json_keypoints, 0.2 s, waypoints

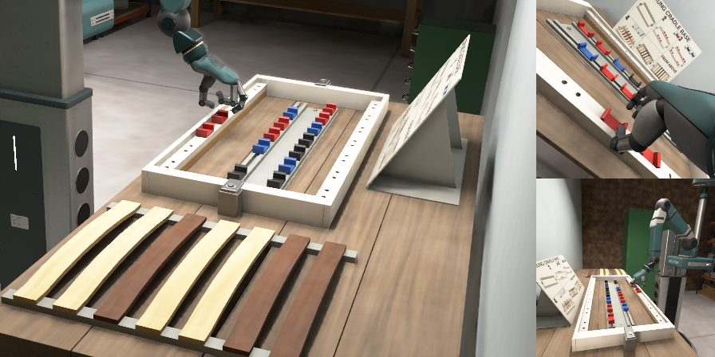R 94 -397 62, 0 -3 -100, 5 -100 3, 25, tips 17 21 107, 15 78 114, 6 43 74. Base. Camera -1535 -947 649, 89 23 -40, 28 -96 7
{"arm": {"points": [94.0, -393.7, 181.8, 93.0, -375.0, 61.1, 95.2, -419.6, 62.5], "thumb": [16.9, 21.0, 106.6], "index": [15.1, 77.9, 113.7], "middle": [6.3, 43.3, 74.3]}, "base": [0.0, 0.0, 0.000]}

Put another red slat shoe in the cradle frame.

{"arm": {"points": [81.8, -489.6, 171.5, 80.4, -468.7, 51.5, 82.9, -510.9, 51.5], "thumb": [17.1, 20.9, 106.7], "index": [17.1, 72.9, 107.7], "middle": [6.3, 43.3, 74.4]}, "base": [-0.2, 0.0, -0.001]}
